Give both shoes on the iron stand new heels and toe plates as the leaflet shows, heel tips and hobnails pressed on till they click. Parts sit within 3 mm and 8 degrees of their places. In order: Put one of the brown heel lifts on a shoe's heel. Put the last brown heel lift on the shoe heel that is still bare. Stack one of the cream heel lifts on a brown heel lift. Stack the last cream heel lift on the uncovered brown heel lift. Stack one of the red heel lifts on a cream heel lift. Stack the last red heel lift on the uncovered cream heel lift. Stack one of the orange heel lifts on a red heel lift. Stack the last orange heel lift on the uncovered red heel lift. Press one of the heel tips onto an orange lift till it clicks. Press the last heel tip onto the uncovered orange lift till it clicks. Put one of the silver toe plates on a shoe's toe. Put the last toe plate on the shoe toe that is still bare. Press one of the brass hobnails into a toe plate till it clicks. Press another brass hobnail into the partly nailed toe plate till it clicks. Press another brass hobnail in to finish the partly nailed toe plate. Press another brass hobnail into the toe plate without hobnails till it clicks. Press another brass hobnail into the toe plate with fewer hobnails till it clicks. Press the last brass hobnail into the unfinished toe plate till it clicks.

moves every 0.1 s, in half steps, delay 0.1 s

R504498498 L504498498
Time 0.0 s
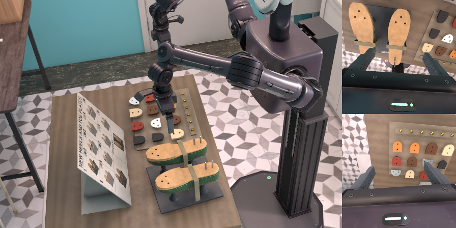C542 R473786670500600500531500405110e539701705 L476783557500600500469500595110e542703520

B500501503
B499502511
B497504522
L504500496 B495506534
R504496496 B494508544
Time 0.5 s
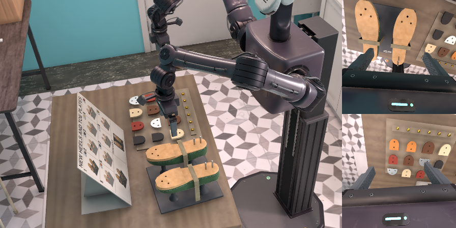C542 R471787664500600500535500406110e536701702 L479783551500600500465501594110e546703518

B493509553
B492511560
B491512567
B490513571
B489513575
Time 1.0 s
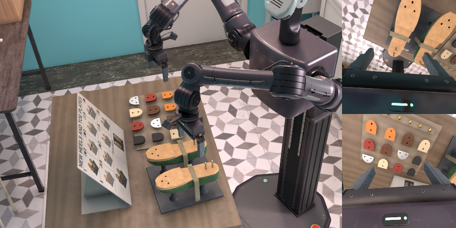C542 R467787630500600500555500417110e523701684 L501783522500600500445500583110e571703506

B489513577
B489513577
B489514576
B490513573
B491512568
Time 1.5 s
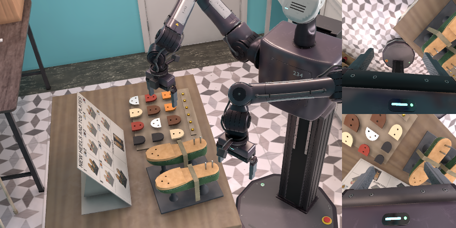C542 R474786587500600500577500436110e511701655 L537783494500600500423500564110e609703499

B492511561
B493510553
B494508544
B495506535
B497504525
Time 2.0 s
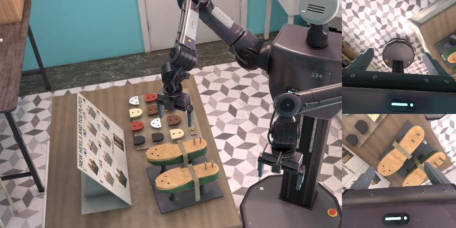C542 R486786559500600500589500454110e508701631 L567783481500600500411500546110e638703501

B498502514
hold
hold
hold
hold
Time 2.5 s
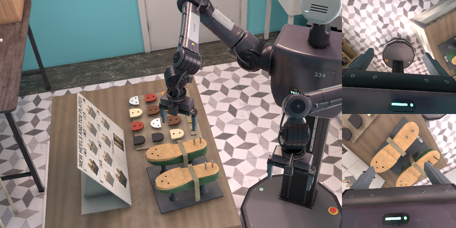C542 R488787555500600500590500457110e508701626 L572783479500600500410500543110e644703502

hold
R501504512500492500500
R494512526500484502500
R483524547500470502500
R477534569500456500462
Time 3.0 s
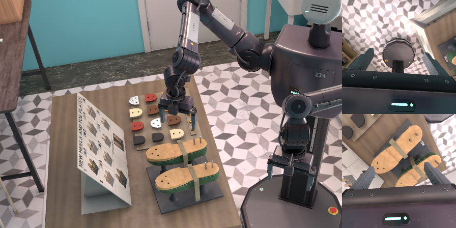C542 R487789558500600500594500465110e508702629 L573783479500600500410500543110e644703502

R472542582500446500500
R470544588500440500500e521504544
R470546588500438500500e528496536
R470546590500440502500e528492528 L504500500
R470546590500440502500
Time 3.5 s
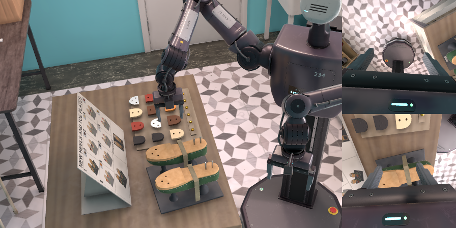C542 R478801581501600499598499519072e513704642 L572783479500600500410500543110e644703502

R468546590502438502500
R468546590502438502500
R468546590500440500500
R470546590500440500500
R470546590500438502500
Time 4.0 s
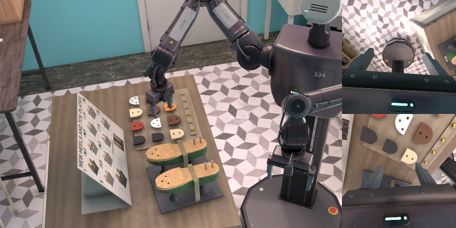C542 R469815606501600500572500569072e518702646 L572783479500600500410500543110e644703502

R470546590500438502500
R470546590500440502500
R468546588500440502500
R470546586500440502500
R472542582500442502500
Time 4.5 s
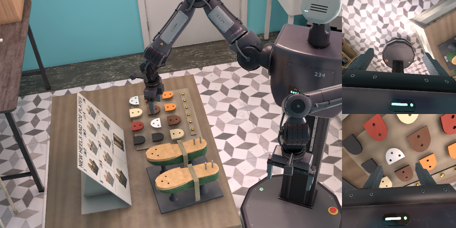C542 R459828631500600499522500598072e515704644 L572783479500600500410500543110e644703502

R475536574502450502500
R482526553502464500500
R492516532500478500500
R499506514500490502500
R502498504
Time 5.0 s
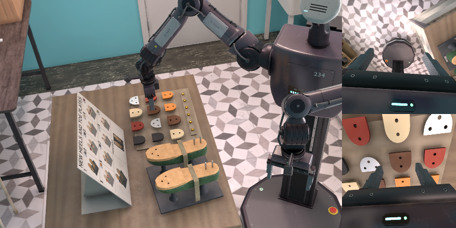C542 R454837646500600500486500599072e508710642 L572783479500600500410500543110e644703502

hold
hold
hold
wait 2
R504498502
hold
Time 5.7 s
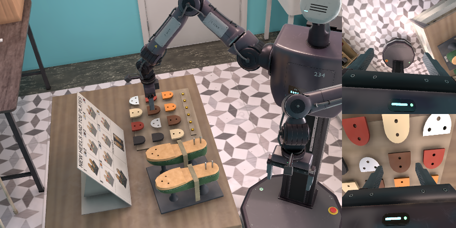C542 R454836646500600500486500599072e508710642 L572783479500600500410500543110e644703502

hold
hold
R502504500
R498514500
R496528502500498500500
R494536502
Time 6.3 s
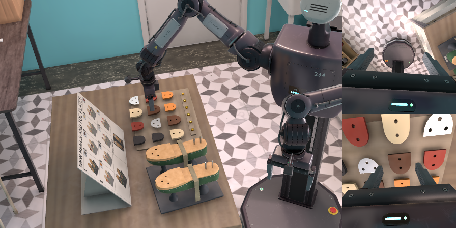C542 R453839646500600500486500599072e508711642 L572783479500600500410500543110e644703502

R494534502
R498528502
R502520500
R504514500
hold
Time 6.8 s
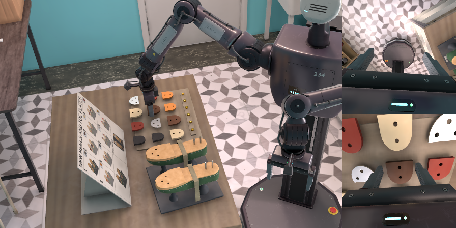C542 R452847646500600500485500599072e503718642 L572783479500600500410500543110e644703502

hold
R502498500500500500475
R502498500
hold
hold
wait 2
